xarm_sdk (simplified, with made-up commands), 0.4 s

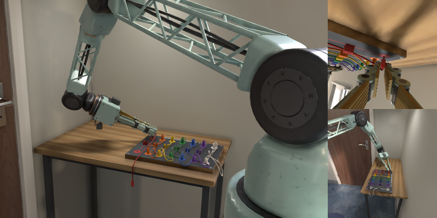R 555 -647 856, -77 -46 -44, 51 -86 1, 11. Base. Camera 85 531 1284, 32 -91 -25, -94 -34 3
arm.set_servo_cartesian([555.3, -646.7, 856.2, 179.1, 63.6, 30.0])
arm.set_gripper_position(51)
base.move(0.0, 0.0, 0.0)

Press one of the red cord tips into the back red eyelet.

arm.set_servo_cartesian([558.9, -644.7, 854.2, 179.4, 63.1, 30.2])
arm.set_gripper_position(4)
